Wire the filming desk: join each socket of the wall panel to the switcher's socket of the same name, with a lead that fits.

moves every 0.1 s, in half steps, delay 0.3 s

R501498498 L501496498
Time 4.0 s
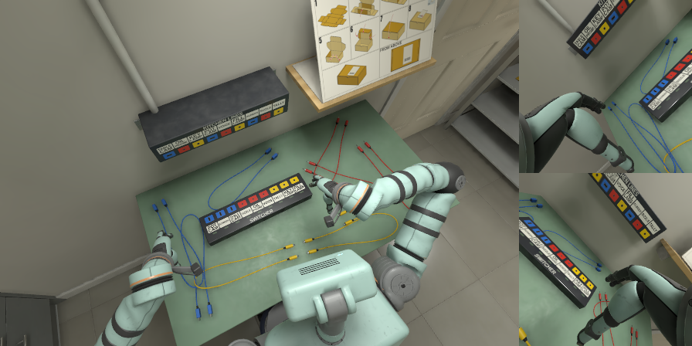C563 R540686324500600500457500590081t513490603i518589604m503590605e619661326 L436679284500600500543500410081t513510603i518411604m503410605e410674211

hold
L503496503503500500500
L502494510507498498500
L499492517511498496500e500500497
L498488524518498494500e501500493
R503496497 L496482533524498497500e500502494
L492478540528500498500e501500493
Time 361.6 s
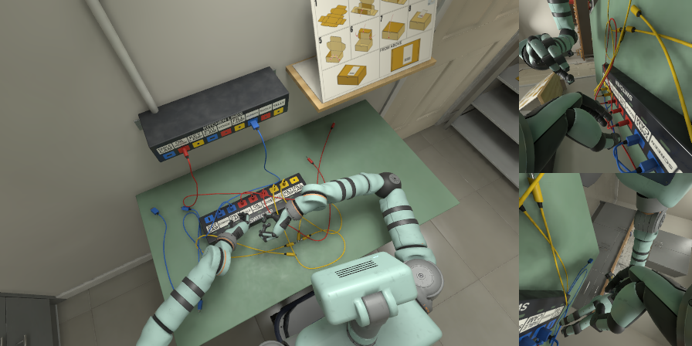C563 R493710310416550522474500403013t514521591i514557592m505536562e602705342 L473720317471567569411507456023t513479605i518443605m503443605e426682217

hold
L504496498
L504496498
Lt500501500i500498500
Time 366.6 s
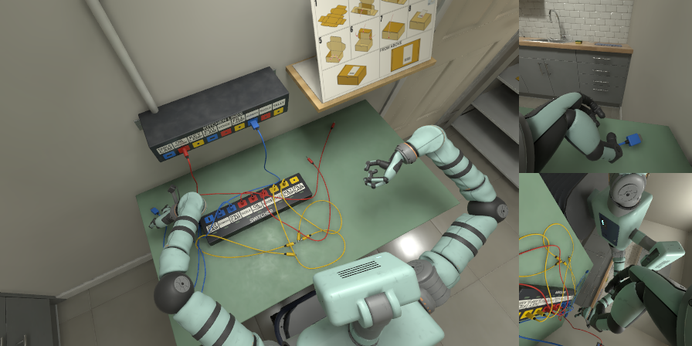C563 R574683342416551521475500403013t514521591i514557592m505536562e664691314 L398731329446570546563497578018t514482590i514439591m505463562e444672261

L500500497502500501500
L500498497
hold
hold
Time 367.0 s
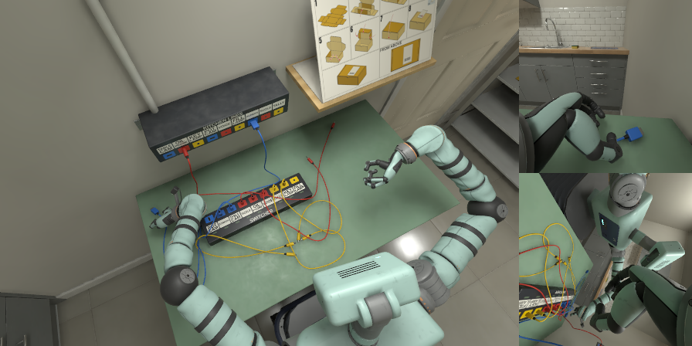C563 R574683342416551521475500403013t514521591i514557592m505536562e664691314 L397737329445571545564500577018t514482590i514439591m505463562e444674262

hold
R500498494 L498496496
L495496496
hold
L500498497
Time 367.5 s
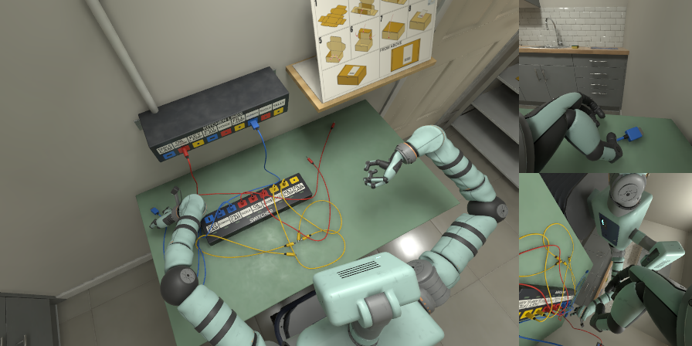C563 R574683342416551521475500403013t514521591i514557592m505536562e664691314 L397737329445570545564500577018t514482590i514439591m505463562e444674262

hold
hold
L496504502
L488510508
L476522516
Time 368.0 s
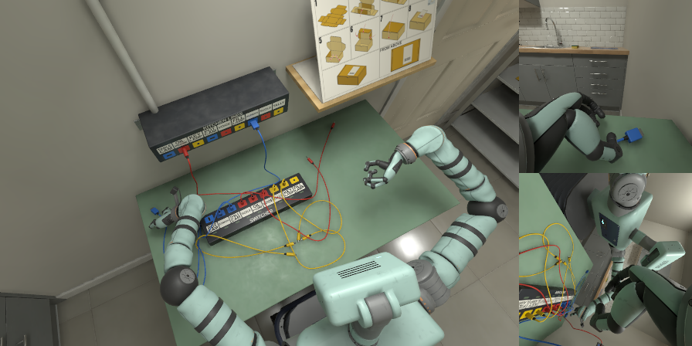C563 R574683342416551521475500403013t514521591i514557592m505536562e664691314 L396737329445570545564500577018t514482590i514439591m505463562e444674262

L469530524500502500500
L469532524
L472532521500502500500
L481528513
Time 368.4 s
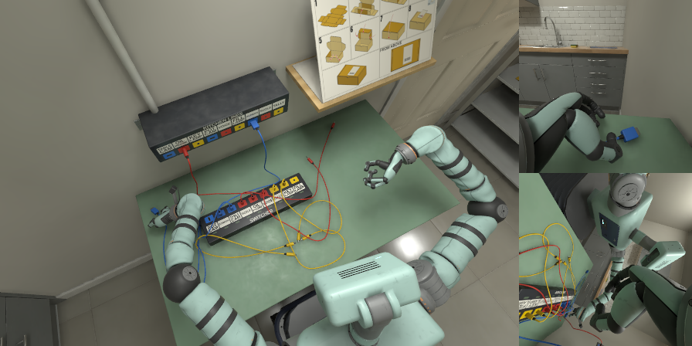C563 R574683342416551521475500403013t514521591i514557592m505536562e664691314 L392741333445571545564500577018t514482590i514439591m505463562e445681266

L491524505
L496516502
L500508500
L500502497
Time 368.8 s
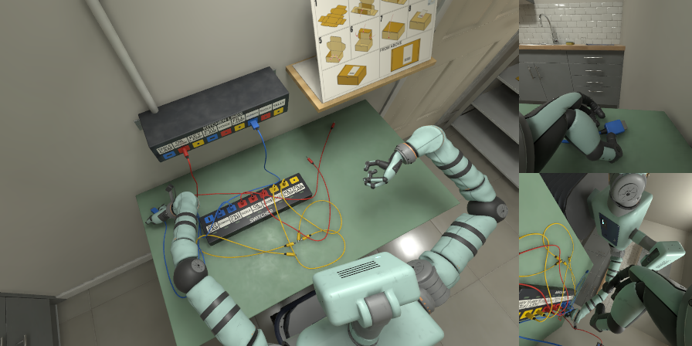C563 R574683342416551521475500403013t514521591i514557592m505536562e664691314 L387748337446571545564500577018t514482590i514439591m505463562e447691270

hold
hold
Li500499501
Lt500495501i500504501
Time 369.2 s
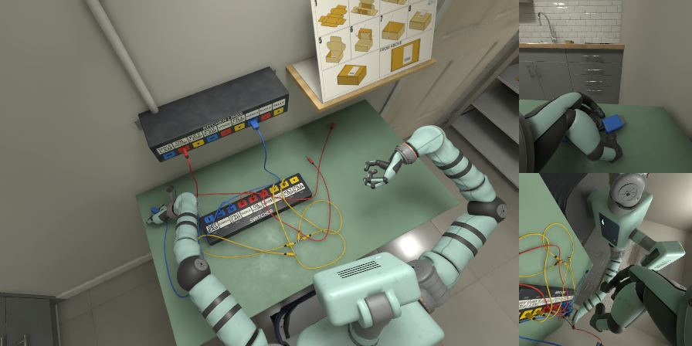C563 R574683342416550521475500403013t514521591i514557592m505536562e664691314 L386750338446571545564500576018t514482590i514439591m505463562e448692271

hold
Lt500496500i500505500
Lt500502500i501505500
Li500505500
Lt499503500i501505500
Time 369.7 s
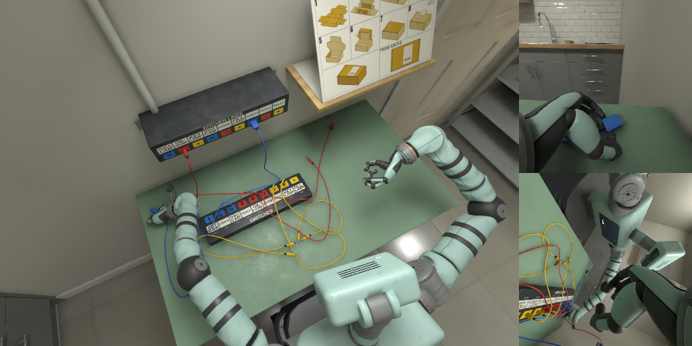C563 R574683342416550521475500403013t514521591i514557592m505536562e664691314 L386750338446571545564500576014t514479591i514442592m505463562e448692271

Li501505500
Lt499500500i500501500
Lt500489497i501509495m500500499
Lt501479491i503516488m500500497
